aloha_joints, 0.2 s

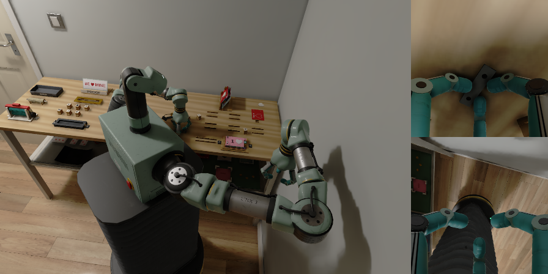R joints 112 66 -94 119 -117 122 -17, 394 -333 230, 0 0 -100, -87 -49 -1, 36, tips 0 -26 133, 23 13 133, -23 13 133. L joints 60 63 -76 123 -141 105 130, 380 305 0, 0 0 -100, -23 97 0, 23, tips 0 20 133, 18 -10 133, -16 -8 133. Torso joints 328. Base. Camera -212 -601 990, 47 55 -69, 78 -62 5
[1.047, 1.099, -1.321, 2.151, -2.463, 1.826, 2.265, 0.16, 0.000, 0.020, 0.133, 0.018, -0.010, 0.133, -0.016, -0.008, 0.133, 1.949, 1.150, -1.645, 2.077, -2.045, 2.137, -0.303, 0.25, 0.000, -0.026, 0.133, 0.023, 0.013, 0.133, -0.023, 0.013, 0.133, 0.328, 0.000, 0.000, 0.000]

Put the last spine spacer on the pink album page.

[1.046, 1.099, -1.322, 2.151, -2.464, 1.825, 2.265, 0.15, 0.000, 0.020, 0.132, 0.017, -0.010, 0.132, -0.012, -0.007, 0.133, 1.949, 1.150, -1.645, 2.077, -2.045, 2.137, -0.303, 0.26, 0.000, -0.026, 0.133, 0.023, 0.013, 0.133, -0.023, 0.013, 0.133, 0.328, 0.000, 0.000, 0.000]
